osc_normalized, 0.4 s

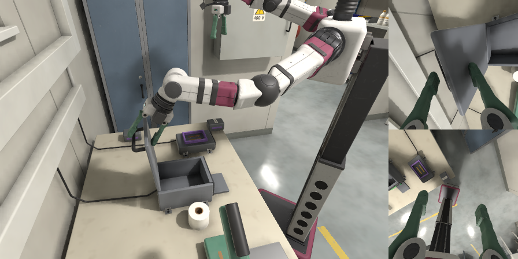R 525 39 492, 0 0 -100, 0 -100 0, 100. L 468 651 290, 39 38 -84, -59 -59 -54, 63. Camera 33 1034 700, 44 -70 -57, -84 -54 0

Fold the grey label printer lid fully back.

[0.000, 0.000, 0.000, 0.000, 0.000, 0.000, -1.00, 0.082, 0.078, 0.003, 0.067, -0.056, -0.003, -0.27]
